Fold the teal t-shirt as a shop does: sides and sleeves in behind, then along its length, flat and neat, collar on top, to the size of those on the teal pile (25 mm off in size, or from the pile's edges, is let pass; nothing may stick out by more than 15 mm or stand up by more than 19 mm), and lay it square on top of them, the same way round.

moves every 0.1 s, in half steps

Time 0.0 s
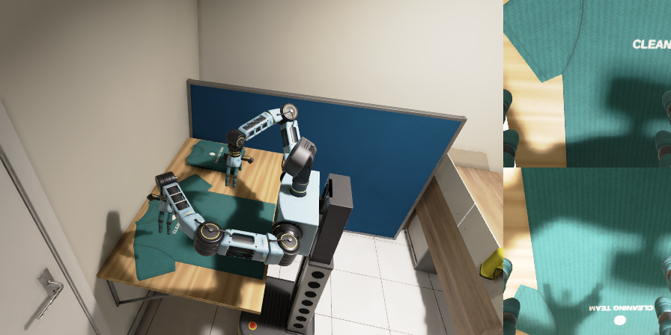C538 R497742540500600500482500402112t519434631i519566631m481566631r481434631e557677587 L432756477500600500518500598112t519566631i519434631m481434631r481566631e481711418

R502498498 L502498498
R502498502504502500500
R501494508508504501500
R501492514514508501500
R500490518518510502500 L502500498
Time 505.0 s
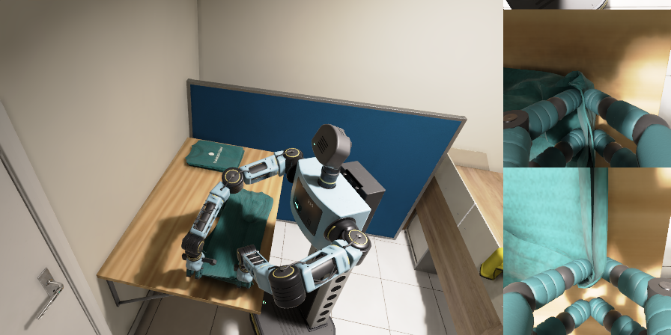C538 R464798440502600509482510402001t518496629i519513632m481508630r481496627e498712496 L517798430502600509482509402000t519504632i519489632m481493632r481509631e543697370

R502536482 L502538480506500499500
R501534484504500500500 L502534482506500499500
R501530486504500500500 L501530486506500501500
R503524490504500500500 L501524490
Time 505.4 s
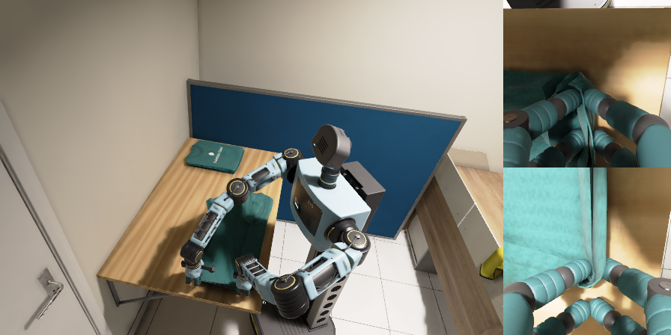C538 R464804436503599512482512402001t518496629i519513632m481508630r481496627e505718486 L516804427503599512482513402000t519504632i519488632m481493632r481509631e546703367

R504514494 L502516494502500500500
hold
hold
hold
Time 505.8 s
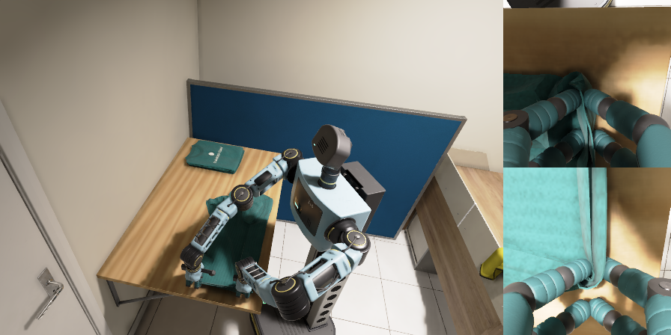C538 R464806435502599513482514403001t518496629i519513632m481508630r481496627e509721482 L517806426503599513482514403000t519504632i519488632m481493632r481509631e546705367

R502498504
hold
hold
L502500500
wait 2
R504496504 L500502500
R503496506
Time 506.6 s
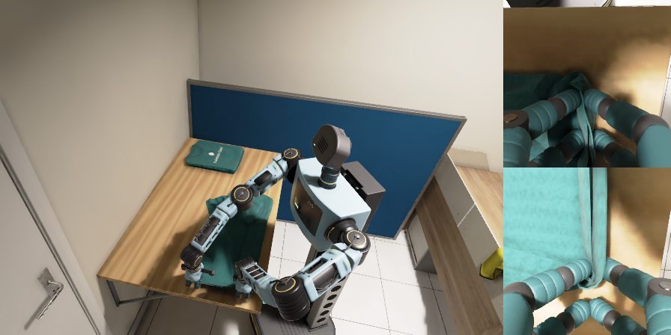C538 R464806436502599513482514403001t518496629i519513632m481508630r481496627e509721482 L516806426503599513482514403000t519504632i519488632m481493632r481509631e546705366

L500500502
R504498504
hold
hold
hold
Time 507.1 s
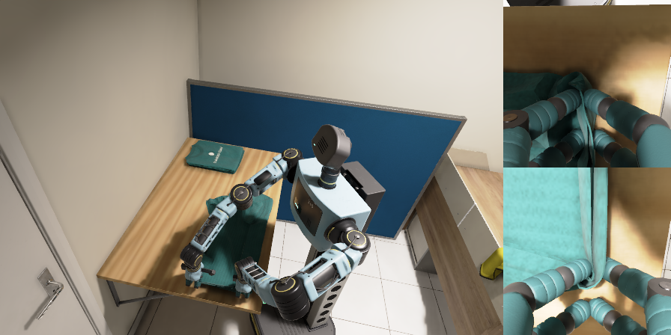C538 R464806436502599513482513403001t518496629i519513632m481508630r481496627e508721483 L516806426503599513482514403000t519504632i519488632m481493632r481509631e546705367

Rt500480502i500509499m500513501r500483504 L502500500t499474481i500540470m500538470r500462471
R502498500t500464501i500524498m500525501r500471504 L500500498t500495494i500519489m500515489r500484490
Rt500460499i500529497m500526501r500470503 Lt500522500i500488499m500484499r500514499
R504496498t500482500i500517499 L500500498t500529500i500475500m500472500r500526500
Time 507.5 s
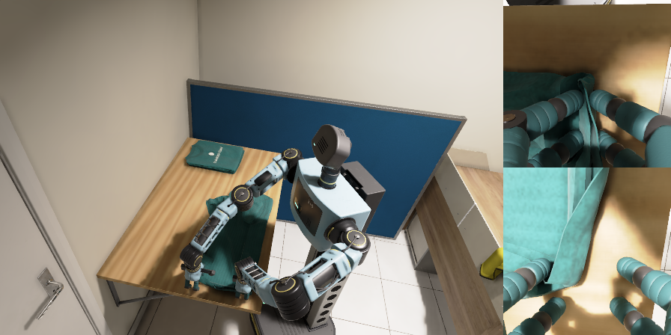C538 R463806435502599513482513403058t518460630i519535630m481530631r481471631e509721481 L516806426503599513482514403011t519515631i519487630m481487630r481514630e546705366

R502496500t500499500i500505500 L502498498t500531500i500470500m500469500r500529500
R502496500498500500500 L502498498498500502500t500516499i500481500m500481500r500519500
R504496500 L502498498t500505500i500493500m500493500r500507500
R504496500 L500498498
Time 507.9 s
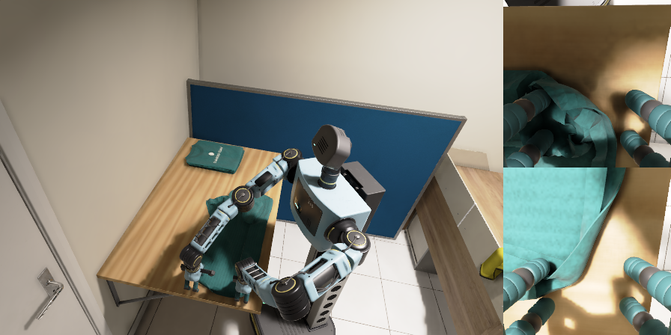C538 R463806435503599513482513402056t518464631i519536631m481535631r481465631e510721481 L516806425502599513482513402057t519537631i519464631m481464631r481536631e546705366

R504496500498500502500 L500498498498500500500m500501500
R504498500 L500498498t500499500
R502498500 L500498498498500500500
R502498500498500500500 L500498498e504510496
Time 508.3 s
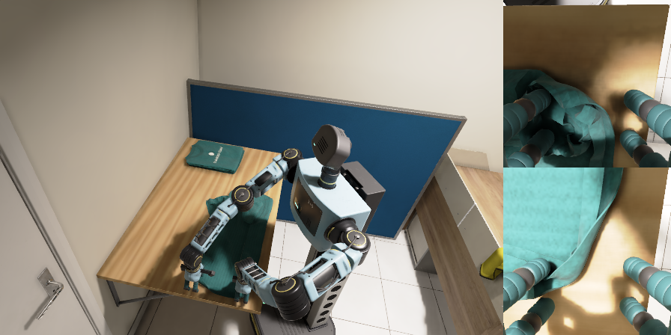C538 R463806434502599512482512402056t518464631i519536631m481535631r481465631e509721481 L516806425502599512482512402056t519536631i519464631m481464631r481536631e546704366

R504496500 Le506514495
R504496500 L502498496498500502500e509516493
R502496500498500502500 Le506512495
R502496500 L502498498
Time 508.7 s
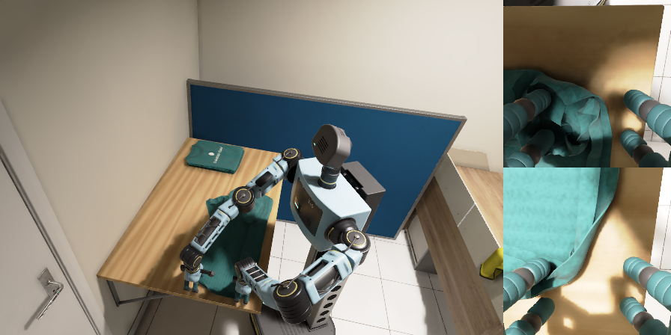C538 R463805433502599511482511402056t518464631i519536631m481535631r481465631e511721480 L516806424501599511482511402055t519536631i519464631m481464631r481536631e547706365

R502490500496500502500 L500490498496500500500
R504480502494500501500 L500482500494500499500
R504470504494500501500 L502472502492500501500
R505462506492500499500 L502464502492500501500
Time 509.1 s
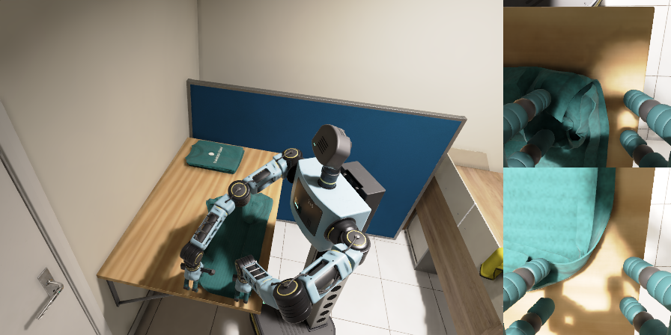C538 R463802433501600508482508402056t518464631i519536631m481535631r481465631e505718485 L516803423501600508482508402055t519536631i519464631m481464631r481536631e547705365

R504456504492500499500e468462541 L504458502492500501500
R504450502492500501500 L502452500492500501500
R504448502492500501500 L502450502494500501500
R504446504 L502446504494500501500
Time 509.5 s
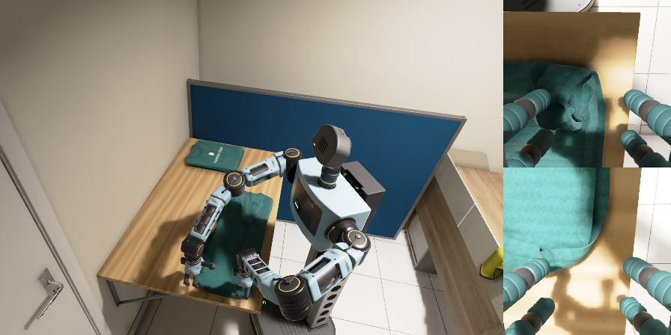C538 R463794433500600503482503402056t518464631i519536631m481535631r481464631e500711493 L516795423500600504482504402055t519536631i519464631m481464631r481536631e547700365

R503444506494500499500 L501446506
R503446508 L503446506496500500500
R503448508496500500500 L503448506496500500500
R503452508 L503452508496500500500
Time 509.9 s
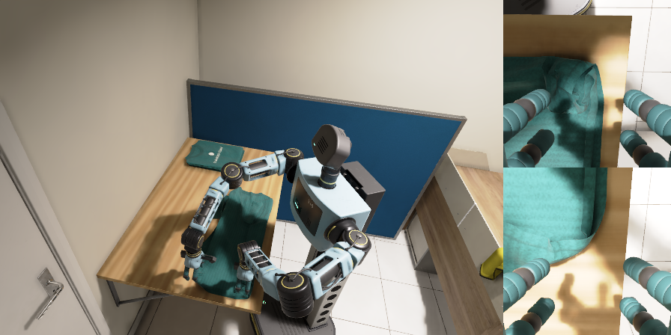C538 R463785434500600501482501402056t518464631i519536631m481535631r481464631e496706498 L516786424500600501482501402055t519536631i519464631m481464631r481536631e548695364

R503458508498500500500 L503460508
R503464508e495476512 L501466506e500478502
L502478504
R502488502
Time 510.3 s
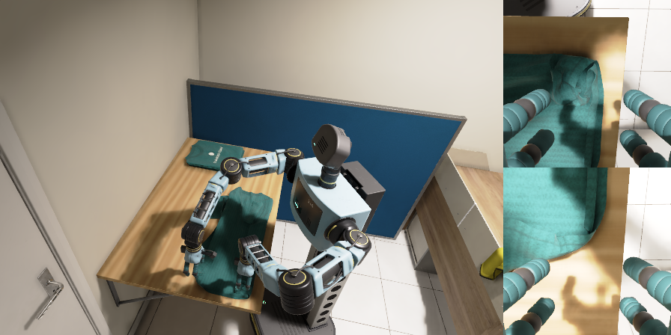C538 R464780435500600500482500402056t518464631i519536631m481535631r481464631e495701501 L516780425500600500482500402055t519536631i519464631m481464631r481536631e548692364

hold
hold
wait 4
R502500500
hold
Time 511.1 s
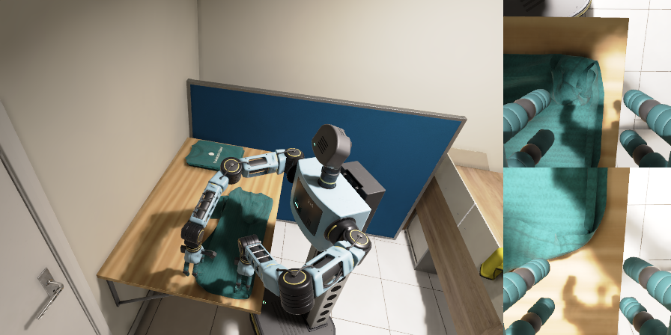C538 R464780435500600500482500402056t518464631i519536631m481535631r481464631e495701501 L516780425500600500482500402055t519536631i519464631m481464631r481536631e548691364

hold
hold
B500500499
B501498492
B502494479
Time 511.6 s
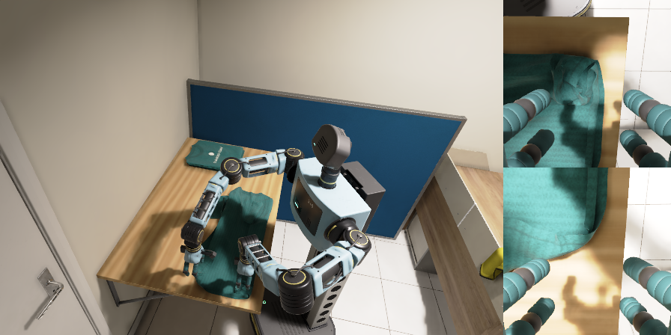C538 R463780436500600500481500402056t518464631i519536631m481535631r481464631e495701502 L516780426500600500481500402055t519536631i519464631m481464631r481536631e547691365

B503490464
B504486451
B505482440
B505480432
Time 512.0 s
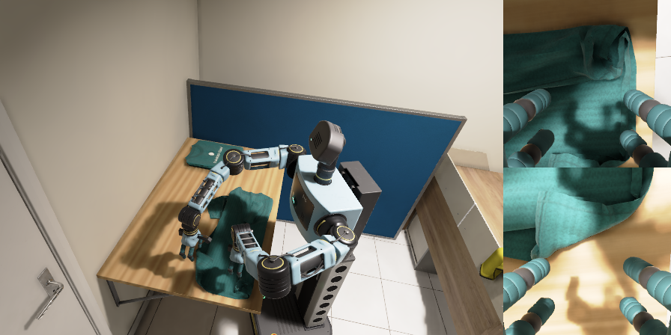C538 R456780459500600500468500405056t518464631i519536631m481535631r481464631e497701520 L507780442500600500468501405055t519536631i519464631m481464631r481536631e530691378

B505479427
B505478426
B505479428
B505481433
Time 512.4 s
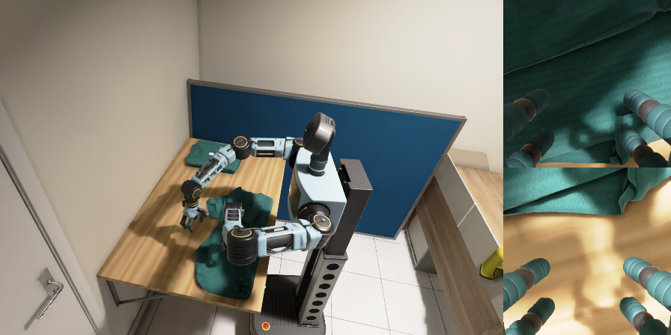C538 R453780498500600500449500414056t518464631i519536631m481535631r481464631e506701548 L499780470500600500449500414055t519536631i519464631m481464631r481536631e507691402

B504483442
B503486453
B502491467
B502495482
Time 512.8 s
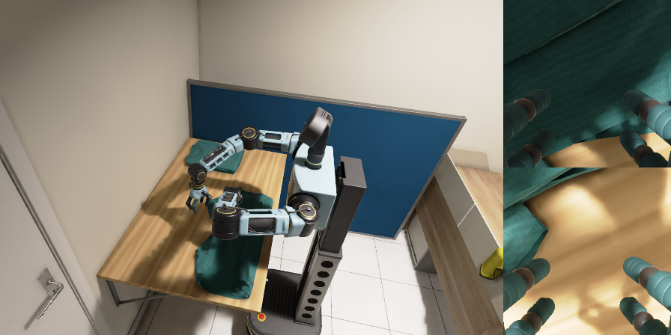C538 R455780524500600500437500422056t518464631i519536631m481535631r481464631e515701566 L497780490500600500437500423055t519536631i519464631m481464631r481536631e495691421

hold
hold
hold
hold
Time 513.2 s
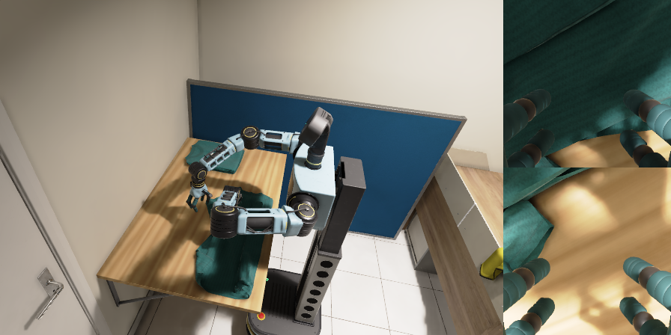C538 R455780525500600500436500423056t518464631i519536631m481535631r481464631e515701567 L496780491500600500436500423055t519536631i519464631m481464631r481536631e494691422

hold
R513500507500504500500t500505500i500495500m500495500r500505500 L505500492500504500500t500495500i500505500m500505500r500495500
R525500510500510500500 L506500482500510500500
R537500515500514500500t500505500i500495500m500495500r500505500 L508500473500514500500t500495500i500505500m500505500r500495500
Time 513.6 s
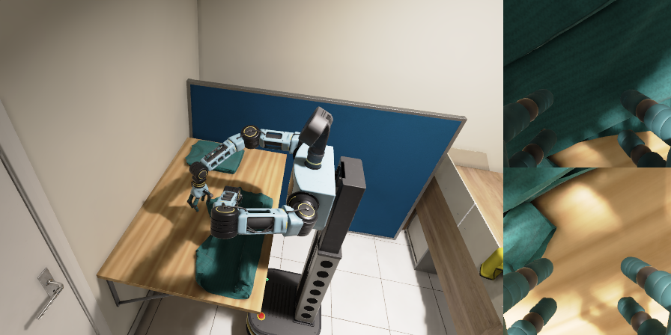C538 R457780526500600500435500424050t518467631i519533631m481533631r481467631e516701569 L497780490500600500434500424049t519532631i519467631m481467631r481533631e494691421

R545498518500516500500t500505500i500495500m500496500r500505500 L509500467500516500500t500499500i500502500m500501500r500498500
R550500522500520500500t500508499i500488498m500488498r500512498 L511500461500520500500t500492499i500512498m500512498r500488498
R556500525500522500500t500502500i500498500m500498500r500502500 L512500457500522500500t500497500i500503500m500503500r500497500
R562500529500524500500t500509498i500487497m500486497r500513497 L512502453500524500500t500491498i500513497m500513497r500487497
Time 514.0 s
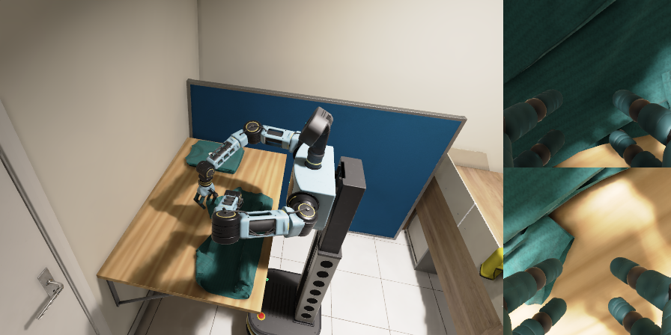C538 R465780529500600500427500432035t518474630i519525630m481525630r481475630e519699577 L498780483500600501426501432036t519526631i519474631m481475630r481526631e496691415

R566500530500526500500t500498501i500503501m500503501r500497501 L512502449500526500500t500502500i500498500m500497500r500502500
R570502530500528498500r500496501 L513500447498528500500m500496501
R574502532498530498500 L515500443498528502500i500494501r500506501
R575502534500530498500e534482551 L515502441498530502500m500497501
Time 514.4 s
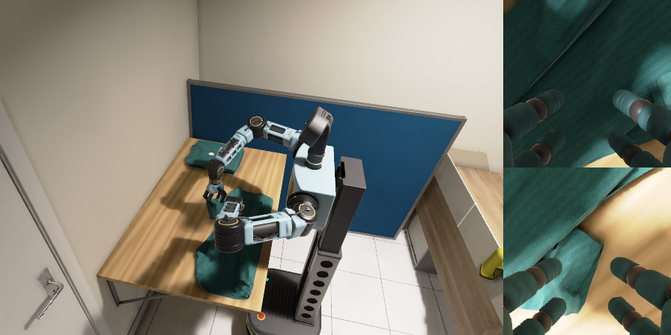C538 R476781534499600500417500445038t518473631i519526631m481526631r481474631e524697587 L500781475500600500417500445038t519528631i519474631m481473631r481526630e499690407

R579502535500530498500m500502500e534480549 L515502439500530500500e531502440
R579502535500532498500 L515502437500532500500e538516435
R581502535500532498500 L515502437500532500500e544528429
R581502537500532500500 L518502435498532500500e550532426
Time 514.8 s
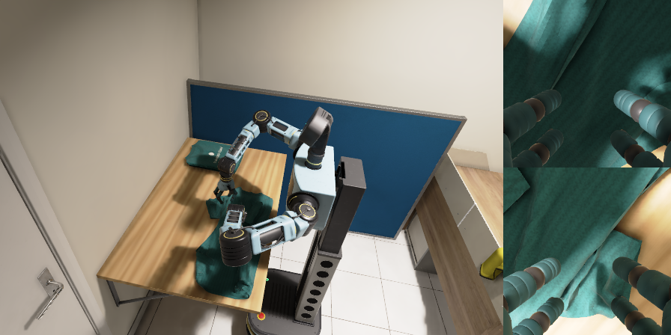C538 R489781541500600500408500461039t518472631i519527631m481528631r481472631e531693596 L502781464500600501408500461040t519528631i519472631m481472631r481528631e505692395

R583502537500532500500 L515502437498532500500e554530430
R581502537500534498500 L515502437498532500500e558528437
R579502535500532498500 L515502437498532500500e562524437
R577502535500532498500 L515502439500532500500e569524444
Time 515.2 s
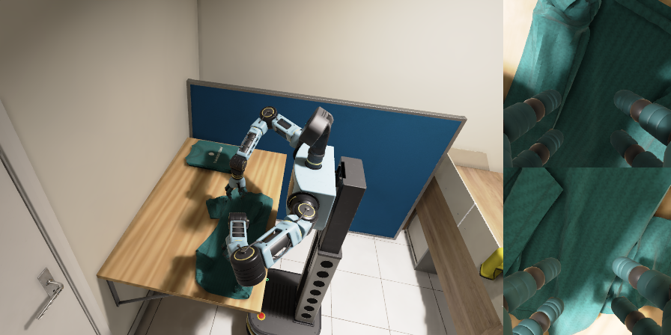C538 R503781547499600500402499480039t518472631i519527631m481528631r481472631e540693605 L505782453500600500402500480040t519528631i519472631m481472631r481528631e516697383

R576502532500530498500 L515502441500530502500
R574502532500530498500e567520542 L515500445500530502500
R572502530500528498500e569526538 L515502445498528500500
R566502530500526500500 L512502449498526500500
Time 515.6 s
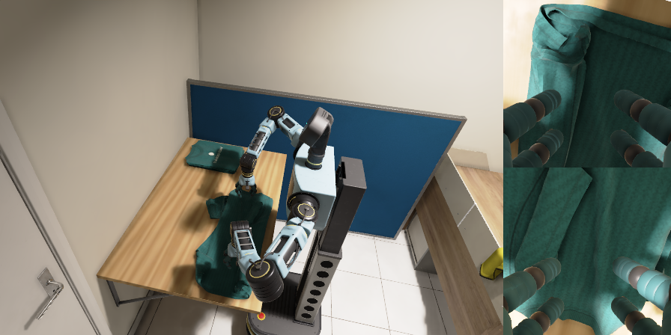C538 R515782553500600500400500498039t518472631i519527631m481528631r481472631e551695612 L507782443500600501400500498040t519528631i519472631m481472631r481528631e528699375

R562502527500524500500 L512502453498524500500
R556502525500522500500e566522522 L512500457500522500500
R550502522500520498500e561520517 L509500461500520500500
R544502520502518498500 L509500465500516500500
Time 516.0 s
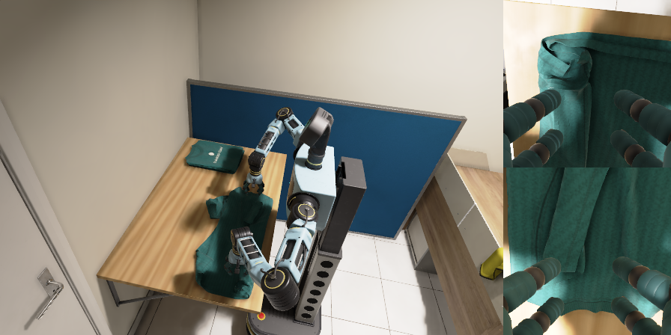C538 R525782557500600499401500511039t518472631i519527631m481528631r481472631e563699617 L509782435500600501401500511040t519528631i519472631m481472631r481528631e539701370

R537500517502514500500 L509500471498514502500
R523500510
R512500505500504500500
L500500498500502500500
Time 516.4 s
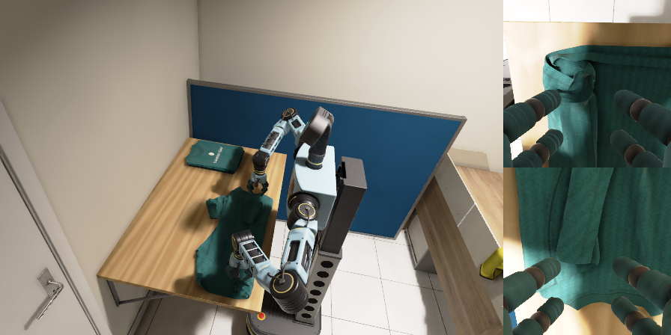C538 R529782559499600500402499517039t518472631i519527631m481528631r481472631e569700619 L510782432499600500402499518040t519528631i519472631m481472631r481528631e544701368

R502500500 L500500498
hold
hold
hold
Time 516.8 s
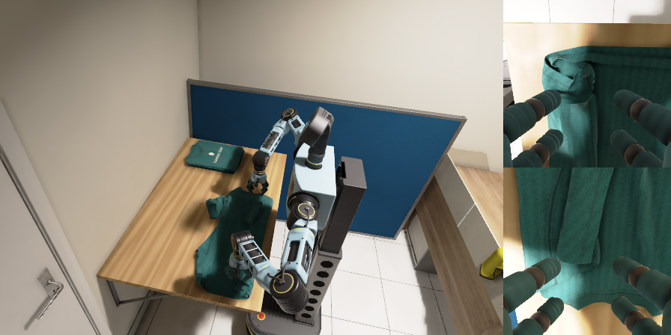C538 R529782559500600500402500518039t518472631i519527631m481528631r481472631e569700619 L509782431500600500402500518040t519528631i519472631m481472631r481528631e544701368

hold
R500506498 L502506500t500502500i500498500m500498500r500502500
R500514496 L502512500
R501522494 L504520502
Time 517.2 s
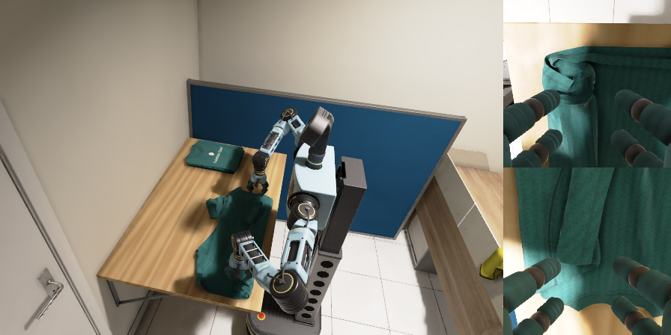C538 R529783559500600500402500518039t518472631i519527631m481528631r481472631e569700618 L510783431500600500402500518042t519529631i519471631m481471631r481529631e544701368

R501528494 L504526502
R501532492 L506530502
R501534492 L504532500
R501536490e482522494 L506534502
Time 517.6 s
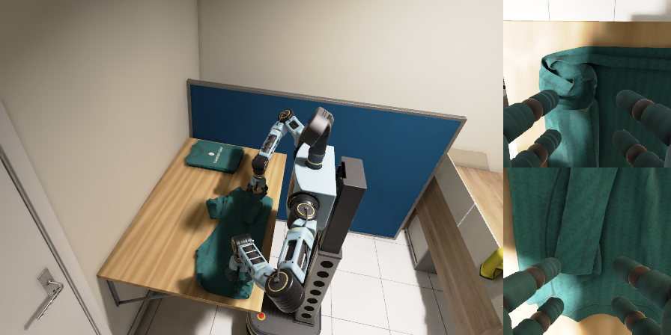C538 R529789558500600500402500518039t518472631i519527631m481528631r481472631e565702617 L510788432500600500402500518043t519530631i519471631m481470631r481529631e541701369

R501536492 L506534502e483508509
R501536492 L506532502e483510507
R501532492 L504530502e487512507
R501528492 L504524500
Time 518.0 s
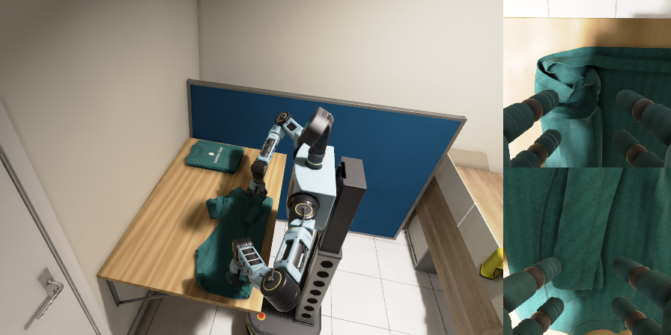C538 R529795556500600500402500518039t518472631i519527631m481528631r481472631e562705616 L510794432500600500402500518043t519530631i519470631m481470631r481529631e538703370

R502522494 L504520500
L502512500
R502506498
hold
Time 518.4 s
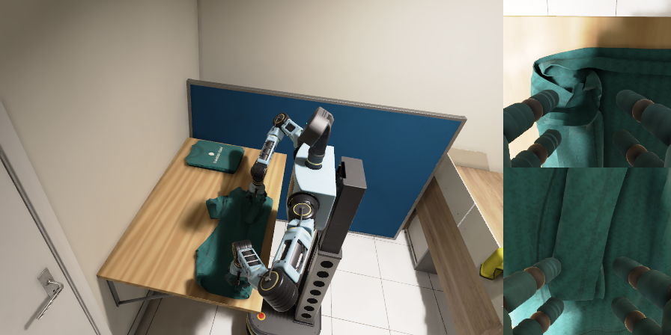C538 R529798556500600500402500518039t518472631i519527631m481528631r481472631e560707615 L511797432500600500402500518043t519530631i519470631m481470631r481529631e537704371

hold
hold
R502500500t500501500i500499500m500499500r500501500 L500500500496500502500m500501500
R502502502t500505499i500493499m500493499r500507499 L500500498492500501500t500494499i500510498m500510498r500490498
R502506502t500501500i500499500m500499500r500501500 L498500496488500503500t500497500i500502500m500502500r500498500
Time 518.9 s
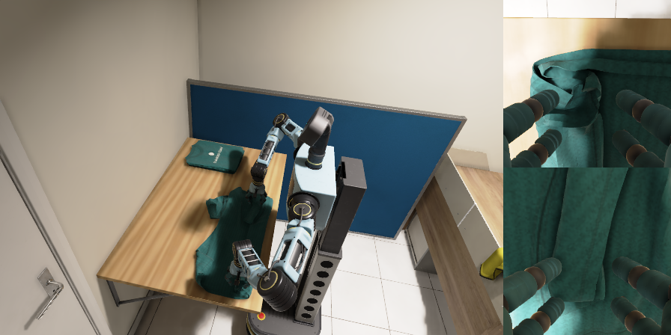C538 R529798555500600500402500518037t518474631i519526631m481527631r481474631e560707615 L510797432499600498402500518041t519529630i519472630m481472631r481528630e536704371

R500508502m500499500 L498500496486500503500t500491499i500513498m500513497r500487498
R502510500t500499500 L498502496482500502500t500501501i500498501m500498501r500502501
R502510500i500501500r500499500 L498504496480500502500
R502510502 L497504494478500504500m500494501
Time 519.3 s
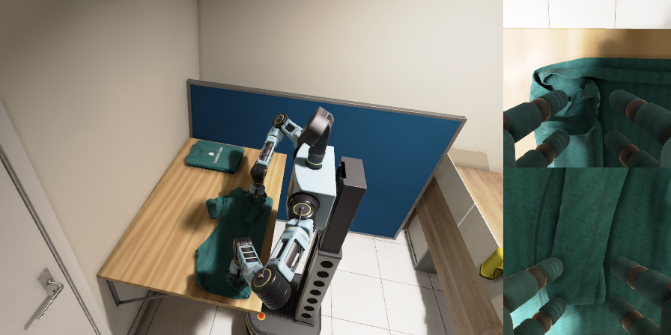C538 R529800556500600500402500518036t518474631i519526631m481526631r481474631e559707615 L510797431498599489402500518033t519526631i519476630m481476631r481524630e531705374

R500510502 L497506494477500506500
R502512502 L499508494477500506500
R502512500 L499510494478500504500
R502512500 L501510494478500504500
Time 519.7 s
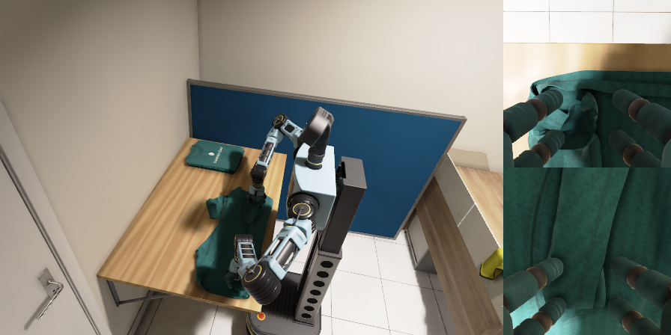C538 R529802556500600500402500518036t518474631i519526631m481526631r481474631e559708615 L509799430495597476402500518037t519527631i519474631m481473631r481526631e524707378

R502510502 L498510496478500504500
R502510502 L500516496480500504500
R502510502 L500522496482500502500
R502508500 L502524496484500503500
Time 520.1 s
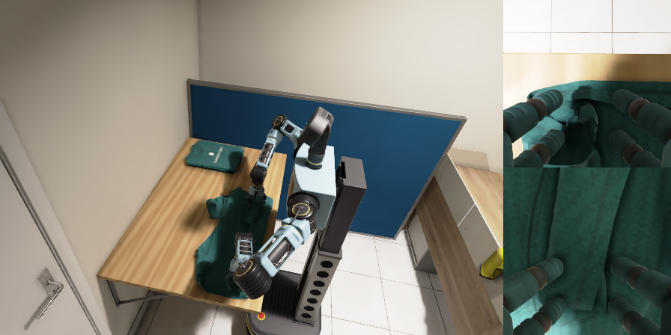C538 R529804556500600500402500518036t518474631i519526631m481526631r481474631e558709615 L509801429493593464402500518037t519527631i519474631m481473631r481526631e518711383

R502506500 L502522498488500503500
L502516498
hold
L502502500
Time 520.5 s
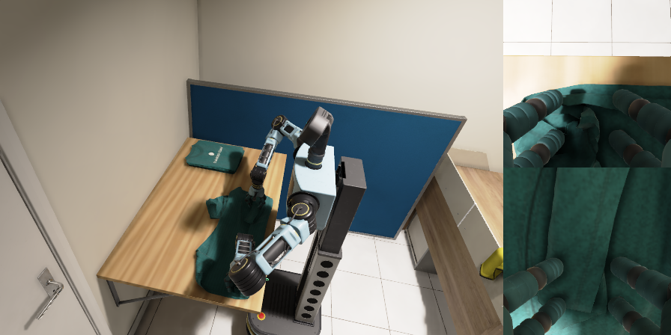C538 R529805556500600500402500518036t518474631i519526631m481526631r481474631e558709614 L509805428492591459402500518037t519527631i519474631m481473631r481526631e515713387

hold
hold
Rt500504500i500495500m500495500r500505500 Lt500495500i500505500m500505500r500495500
hold
Rt500504500m500495500 Lt500495500
